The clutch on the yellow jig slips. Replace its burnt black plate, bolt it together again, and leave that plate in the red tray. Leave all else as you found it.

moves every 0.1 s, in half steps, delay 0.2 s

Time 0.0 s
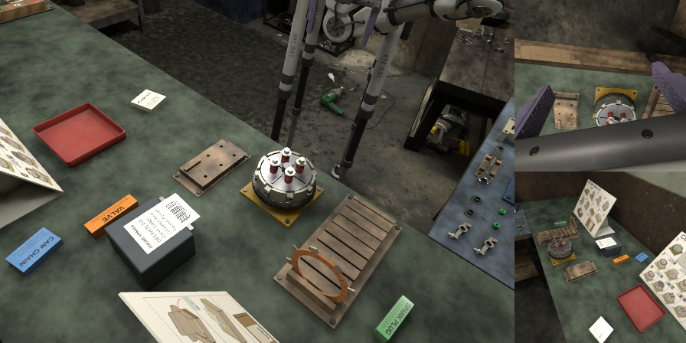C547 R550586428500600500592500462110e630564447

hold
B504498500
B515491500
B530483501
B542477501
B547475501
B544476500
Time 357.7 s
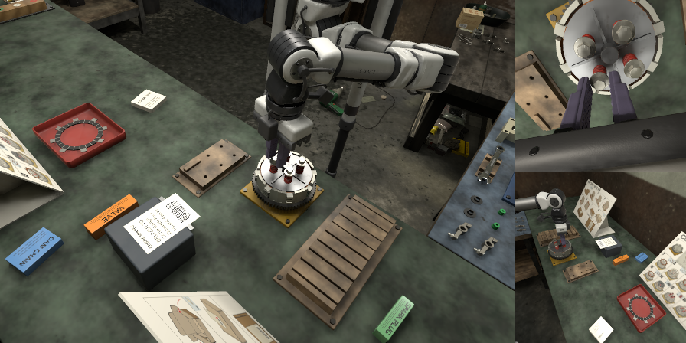C547 R518627372500600501560501420021e597589409

hold
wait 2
R500500500499452498500
R500500500499404498500
R500500500500380500500
R500500500500380500500
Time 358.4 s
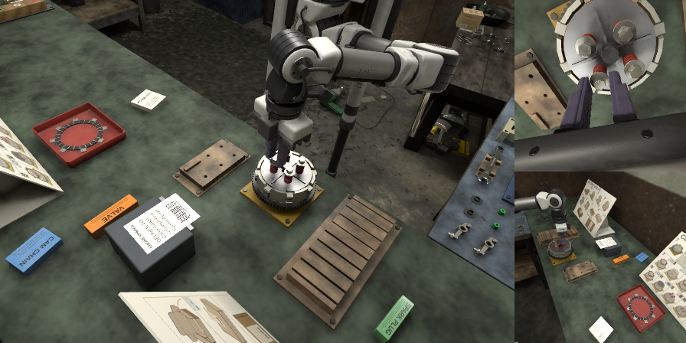C547 R518627372500600501569500427021e597589409

R500500500500378500500
R500500500500378500500
R500498500500378500500e499460515
R500500500500378500500
R498500501500378500500e501482508
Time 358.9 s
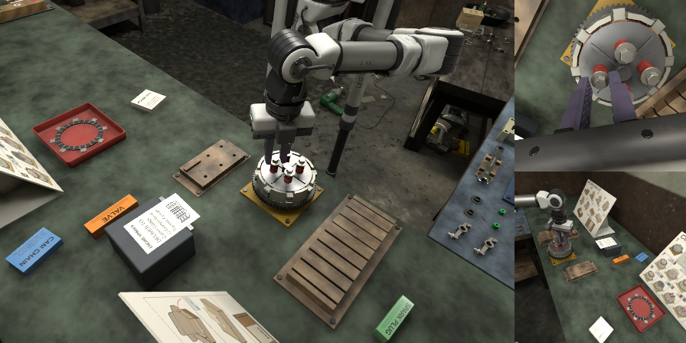C547 R518627372501600501596499526021e597581412

R500500500500380500500e501494504
R500500500500380500500e501498502
R500500500500378500500e500500500
R500500500500378500500e502504499
R500500500500378500500e501506497
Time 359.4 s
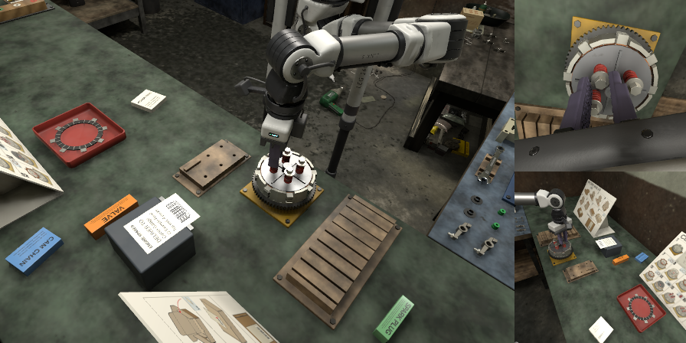C547 R518627372500600501522499598021e597575414

R500500500500378500500e501496502
R500500500500378500500e500502500
R500500500499378498500
R500500500500380500500e499504498
R500498500500380500500e502500499
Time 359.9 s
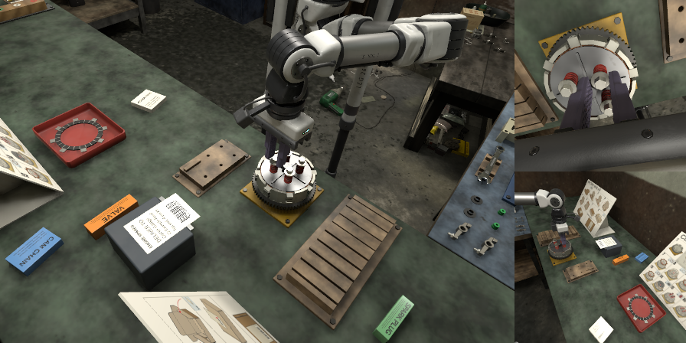C547 R518627372500600501423500564021e597576414

R500502500500378500500e501506497
R500500500499378498500e500500500
R500500500500378500500e501508497
R500500500500378500500e500500500
R500500500500386500479
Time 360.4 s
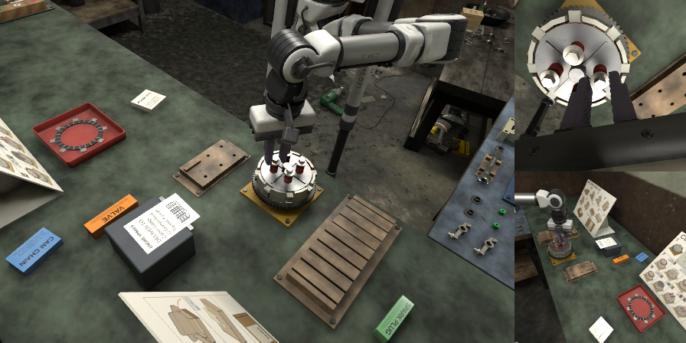C547 R518627372500600500407501463021e597576414

R500500500500424500500
R500500500500468500500
R500500500
hold
R500500500500500500500
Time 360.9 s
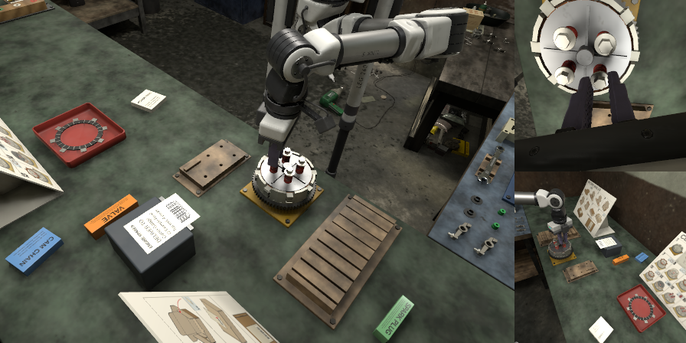C547 R518627372500600500460500408012e597573415

hold
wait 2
R500500500500544500500
R500500500500588500500
R500500500500610500500e502540484
R500500500500610500500
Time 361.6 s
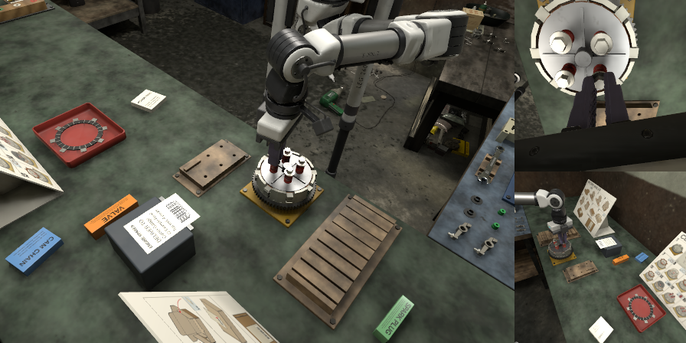C547 R518627372500600500443500418011e597574414

R500500500500612500500
R500500500500612500500
R500500500500610500500
R500500500500610500500e500512496
R500500500500612500500e500500500
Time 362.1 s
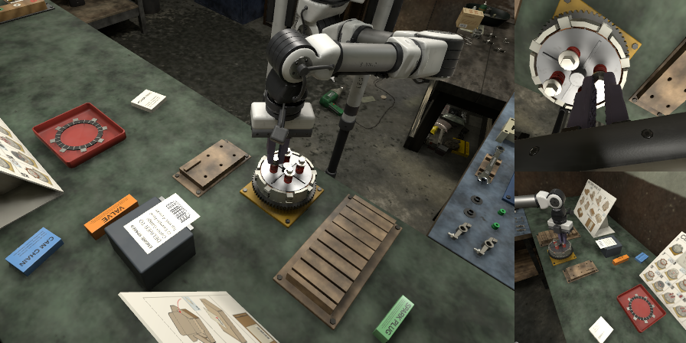C547 R518627372500600500400500503011e597583411

R500500500500612500500
R500500500500612500500e500500500
R500500500500612500500e501494502
R500500500500610500500
R500500500500610500500e500500500
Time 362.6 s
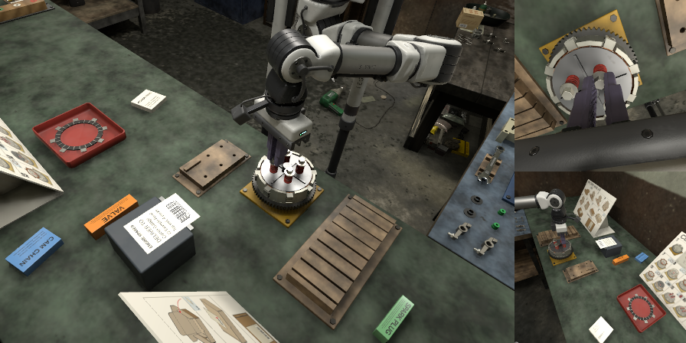C547 R518627372501600500448500586011e597585410

R500500500500612500500e501494502
R500500500500612500500
R500500500500612500500e501492504
R500500500500612500500
R500500500500610500500e499506498
